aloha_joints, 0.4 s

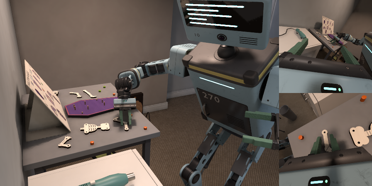R joints 32 71 -9 124 -90 54 -29, 448 -289 22, 36 59 -72, 85 -52 0, 29. L joints 37 31 33 136 -71 79 -15, 388 256 242, 43 -90 -7, -88 -44 19, 110. Torso joints 341. Base. Camera 1034 513 598, -59 -71 -39, -77 63 2
[0.650, 0.537, 0.580, 2.382, -1.235, 1.375, -0.255, 1.00, 0.566, 1.246, -0.159, 2.168, -1.571, 0.950, -0.513, 0.26, 0.341, 0.000, 0.000, 0.000]

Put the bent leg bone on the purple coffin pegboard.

[0.650, 0.537, 0.581, 2.382, -1.235, 1.375, -0.255, 1.00, 0.556, 1.240, -0.164, 2.163, -1.580, 0.941, -0.520, 0.26, 0.341, 0.000, 0.000, 0.000]
